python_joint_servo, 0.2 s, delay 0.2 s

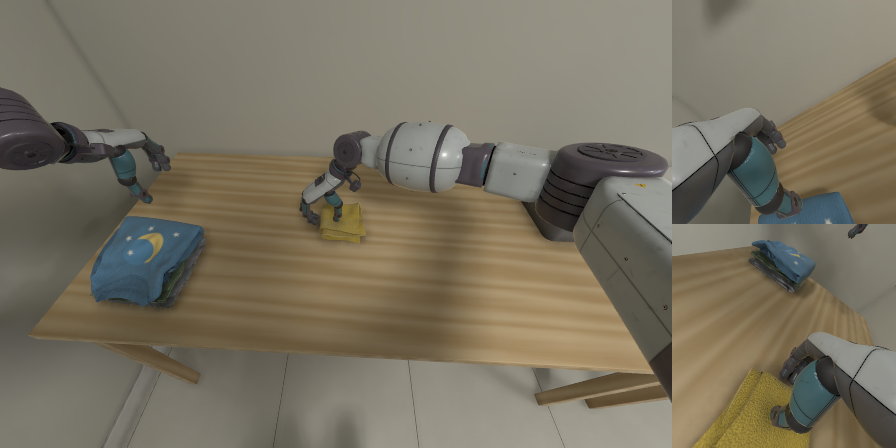R joints 104 26 -95 81 97 -54 -37, 754 34 807, 0 -15 -99, 5 99 -15, 48, tips 21 24 153, 30 92 154, 6 92 154. L joints 138 82 -116 120 56 -51 51, 685 430 1016, 14 0 -99, -99 -2 -14, 80, tips 21 -8 153, 30 -108 154, 6 -108 154. Torso joints 443. Base. Head 0 49. Camera 212 0 1395, 66 0 -75, 0 -100 0
right.servo_j([1.818, 0.451, -1.662, 1.416, 1.693, -0.942, -0.649])
right.gripper.move(0.048)
right.move_thumb(0.021, 0.024, 0.153)
right.move_index(0.030, 0.092, 0.154)
right.move_middle(0.006, 0.092, 0.154)
left.servo_j([2.414, 1.440, -2.033, 2.088, 0.984, -0.888, 0.896])
left.gripper.move(0.080)
left.move_thumb(0.021, -0.008, 0.153)
left.move_index(0.030, -0.108, 0.154)
left.move_middle(0.006, -0.108, 0.154)
torso.move(0.443)
base.move(0.000, 0.000, 0.000)
head.move(-0.001, 0.851)

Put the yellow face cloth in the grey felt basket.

right.servo_j([1.819, 0.450, -1.666, 1.415, 1.687, -0.946, -0.646])
right.gripper.move(0.039)
right.move_thumb(0.021, 0.030, 0.154)
right.move_index(0.030, 0.088, 0.155)
right.move_middle(0.006, 0.088, 0.155)
left.servo_j([2.414, 1.439, -2.033, 2.087, 0.984, -0.888, 0.896])
left.move_thumb(0.021, -0.009, 0.153)
